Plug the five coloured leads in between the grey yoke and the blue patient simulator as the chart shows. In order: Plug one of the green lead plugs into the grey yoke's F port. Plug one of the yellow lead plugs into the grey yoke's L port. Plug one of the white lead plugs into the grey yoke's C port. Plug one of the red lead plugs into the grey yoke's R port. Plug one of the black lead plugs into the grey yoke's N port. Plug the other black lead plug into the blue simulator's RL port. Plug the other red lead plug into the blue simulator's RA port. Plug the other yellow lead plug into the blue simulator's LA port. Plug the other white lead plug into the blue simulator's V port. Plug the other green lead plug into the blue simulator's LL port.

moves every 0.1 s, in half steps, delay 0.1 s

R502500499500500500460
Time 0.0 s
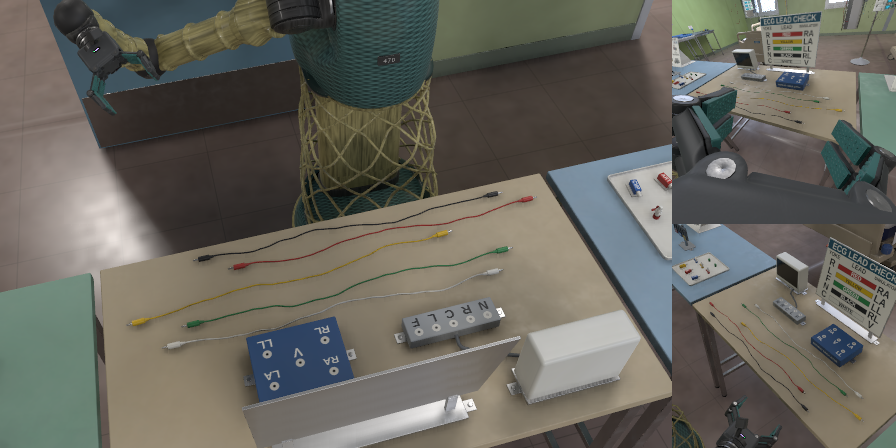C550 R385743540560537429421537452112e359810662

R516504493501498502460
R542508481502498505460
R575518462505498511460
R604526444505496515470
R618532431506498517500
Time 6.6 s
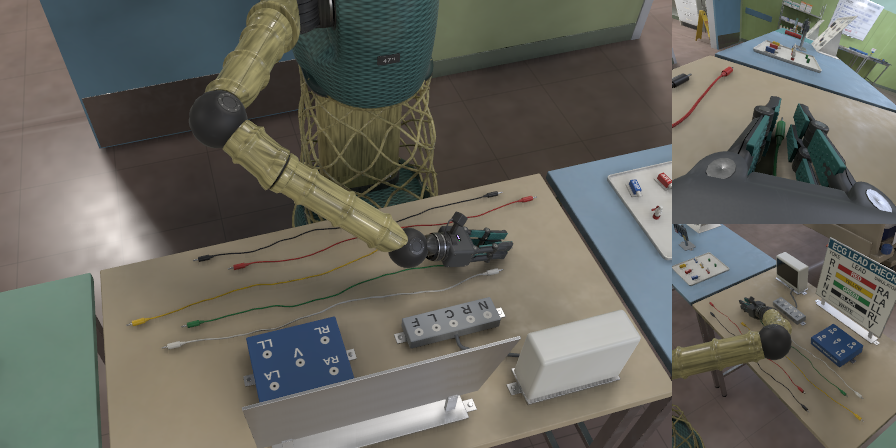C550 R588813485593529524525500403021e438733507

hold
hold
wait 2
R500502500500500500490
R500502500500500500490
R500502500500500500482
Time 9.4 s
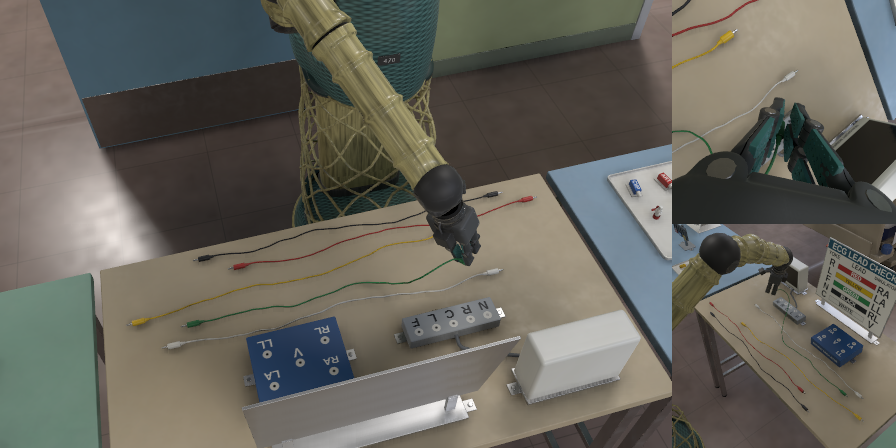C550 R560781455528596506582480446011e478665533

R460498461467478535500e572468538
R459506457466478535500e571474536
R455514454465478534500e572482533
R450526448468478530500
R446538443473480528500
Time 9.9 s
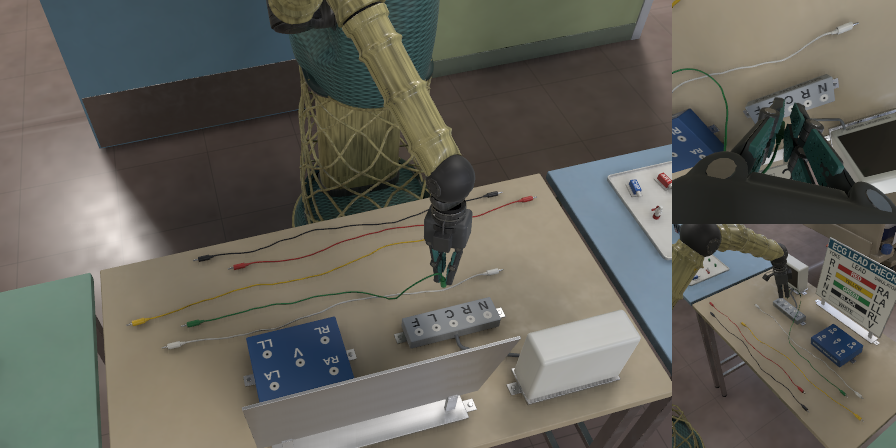C550 R548783443500598480595494469011e495660540

R455552450482488519500
R469560461
R484554479
R492540493
R500520500
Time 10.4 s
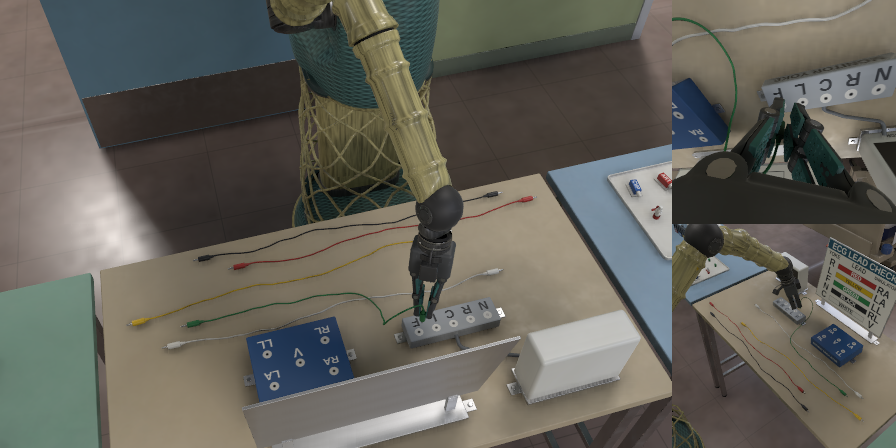C550 R540796435493596472597499474011e501667536

R503508501
R500502500
hold
hold
hold
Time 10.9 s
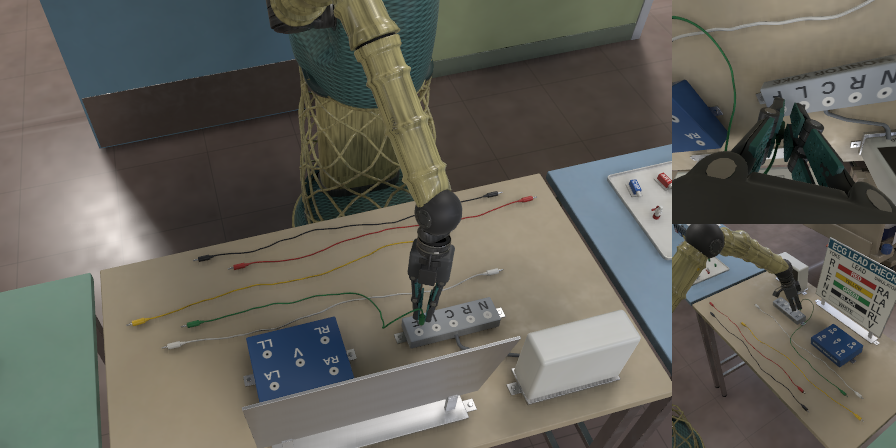C550 R540797435493596472597500474011e502667535

R500506500
R497512499499500498500
R495514498
R495512498
R497514499
R500514500
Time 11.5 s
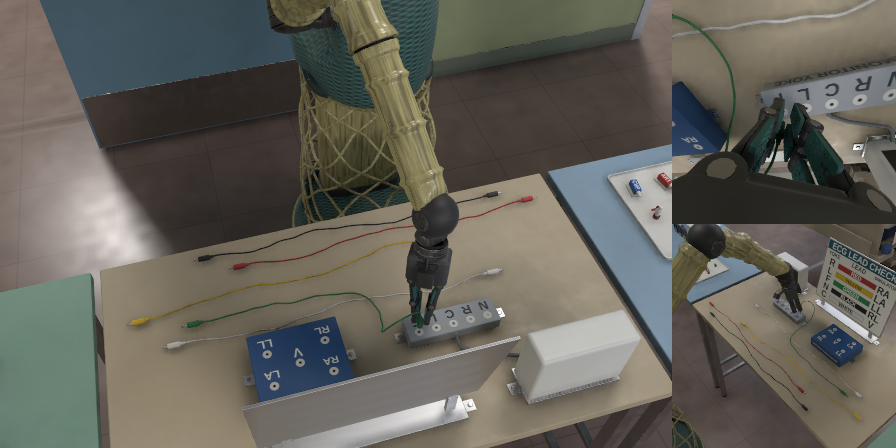C550 R539801434494596472597499474011e501669534

R501514502
R501514502
R500512500
R500510500
R500510500e492506493
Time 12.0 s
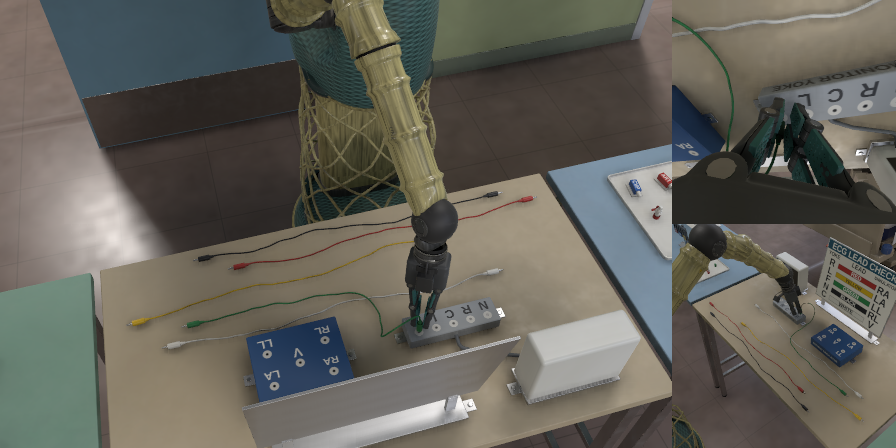C550 R539804434494596472597499474011e503670533

R500510500e492506493
Re496504495
hold
hold
hold
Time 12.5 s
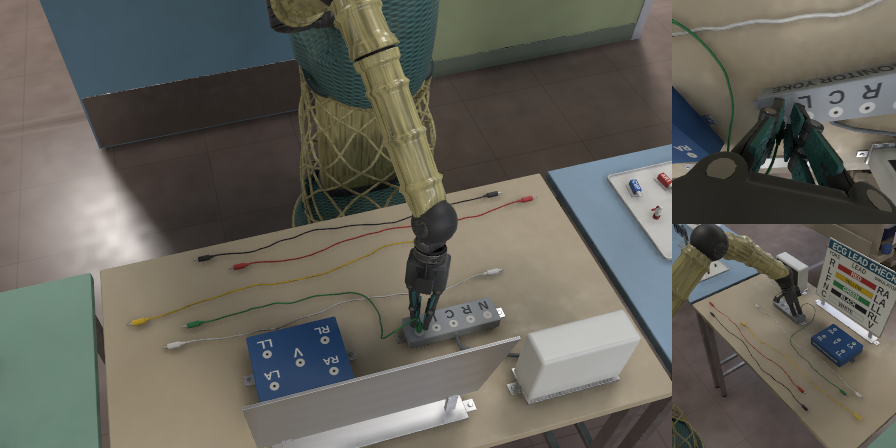C550 R539805434494596472597499474011e502671533

R498508501
R498514501
R498518501
R498520501
R498520501
